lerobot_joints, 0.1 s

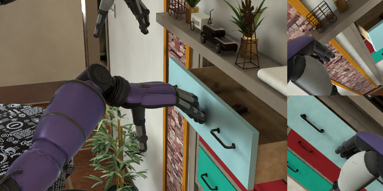R joints 63 42 -57 106 -151 66 -131, 925 -259 25, 38 5 -92, 91 14 38, 168, tips 26 -19 216, 37 182 218, 7 183 219, -22 184 213, -49 181 180. L joints 100 36 -76 87 68 -86 49, 900 265 228, 0 0 -100, -100 0 0, 168, tips 26 18 216, 37 -182 218, 7 -183 219, -22 -184 213, -49 -181 180. Torso joints 715. Camera 493 -1492 702, 25 89 -39, 96 -28 -1
{"right_j1.pos": 62.7, "right_j2.pos": 41.9, "right_j3.pos": -57.3, "right_j4.pos": 106.0, "right_j5.pos": -151.0, "right_j6.pos": 66.2, "right_j7.pos": -130.5, "right_grip.pos": 100, "right_thumb_x.pos": 26.2, "right_thumb_y.pos": -18.6, "right_thumb_z.pos": 216.1, "right_index_x.pos": 36.8, "right_index_y.pos": 182.4, "right_index_z.pos": 218.3, "right_middle_x.pos": 7.0, "right_middle_y.pos": 183.2, "right_middle_z.pos": 219.3, "right_ring_x.pos": -21.9, "right_ring_y.pos": 183.9, "right_ring_z.pos": 212.8, "right_little_x.pos": -49.1, "right_little_y.pos": 180.8, "right_little_z.pos": 180.0, "left_j1.pos": 100.3, "left_j2.pos": 35.5, "left_j3.pos": -75.6, "left_j4.pos": 86.7, "left_j5.pos": 67.9, "left_j6.pos": -86.5, "left_j7.pos": 49.1, "left_grip.pos": 100, "left_thumb_x.pos": 26.2, "left_thumb_y.pos": 18.5, "left_thumb_z.pos": 216.2, "left_index_x.pos": 36.9, "left_index_y.pos": -182.4, "left_index_z.pos": 218.3, "left_middle_x.pos": 7.0, "left_middle_y.pos": -183.0, "left_middle_z.pos": 219.2, "left_ring_x.pos": -21.9, "left_ring_y.pos": -184.0, "left_ring_z.pos": 212.7, "left_little_x.pos": -49.1, "left_little_y.pos": -180.7, "left_little_z.pos": 180.0, "t1.pos": 715.1}

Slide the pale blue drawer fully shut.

{"right_j1.pos": 62.6, "right_j2.pos": 41.1, "right_j3.pos": -57.3, "right_j4.pos": 104.1, "right_j5.pos": -152.2, "right_j6.pos": 64.2, "right_j7.pos": -130.1, "right_grip.pos": 100, "right_thumb_x.pos": 26.1, "right_thumb_y.pos": -18.5, "right_thumb_z.pos": 216.2, "right_index_x.pos": 36.9, "right_index_y.pos": 182.3, "right_index_z.pos": 218.3, "right_middle_x.pos": 6.9, "right_middle_y.pos": 183.1, "right_middle_z.pos": 219.3, "right_ring_x.pos": -22.0, "right_ring_y.pos": 183.8, "right_ring_z.pos": 212.8, "right_little_x.pos": -49.1, "right_little_y.pos": 180.7, "right_little_z.pos": 180.1, "left_j1.pos": 100.3, "left_j2.pos": 35.4, "left_j3.pos": -75.7, "left_j4.pos": 86.4, "left_j5.pos": 68.0, "left_j6.pos": -86.5, "left_j7.pos": 48.9, "left_grip.pos": 100, "left_thumb_x.pos": 26.2, "left_thumb_y.pos": 18.5, "left_thumb_z.pos": 216.2, "left_index_x.pos": 36.9, "left_index_y.pos": -182.4, "left_index_z.pos": 218.3, "left_middle_x.pos": 7.0, "left_middle_y.pos": -183.0, "left_middle_z.pos": 219.2, "left_ring_x.pos": -21.9, "left_ring_y.pos": -184.0, "left_ring_z.pos": 212.7, "left_little_x.pos": -49.1, "left_little_y.pos": -180.7, "left_little_z.pos": 180.0, "t1.pos": 715.2}
